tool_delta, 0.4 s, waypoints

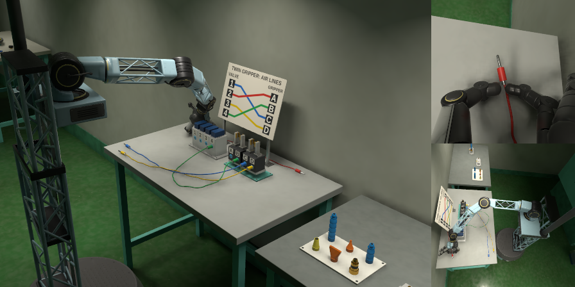R -124 1104 2637, -26 84 47, 76 -12 63, 6, tips 0 -16 158, 30 125 157, 0 14 160, -30 125 157. Base. Camera 1116, 0 41 91, 100 0 0

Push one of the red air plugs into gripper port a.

R501500498501500499518t500491500m500508500r500500500
